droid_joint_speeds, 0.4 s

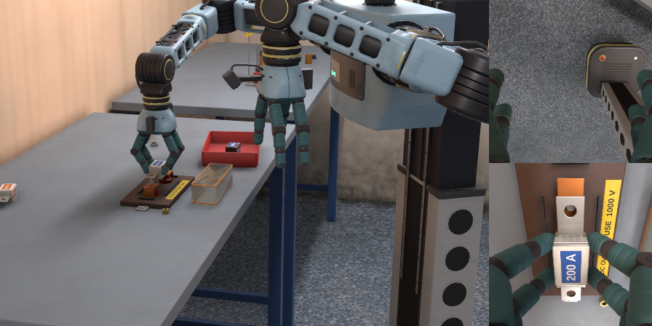R joints 98 43 -113 99 93 -72 -100, 484 -187 914, 0 0 -100, -89 45 0, 24, tips 19 -20 130, 19 21 130, -19 21 130, -19 -20 130. L joints 102 86 -80 121 -77 109 -53, 362 360 1106, 0 0 -100, 0 -100 0, 112, tips 19 66 131, 19 -66 131, -19 -66 131, -19 66 131. Torso joints 721. Base. Camera 713 1545 1466, -23 -93 -30, -97 24 0

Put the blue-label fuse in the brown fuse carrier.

[-0.05, -0.01, -0.01, -0.02, -0.04, 0.04, 0.01, 0.92, 0.000, 0.000, 0.000, 0.000, 0.000, 0.000, 0.000, 0.000, 0.000, 0.000, 0.000, 0.000, 0.00, 0.00, 0.00, 0.00, 0.00, 0.00, 0.00, 0.00, 0.000, 0.000, 0.000, 0.000, 0.000, 0.000, 0.000, 0.000, 0.000, 0.000, 0.000, 0.000, 0.000, 0.000, 0.000, 0.000]
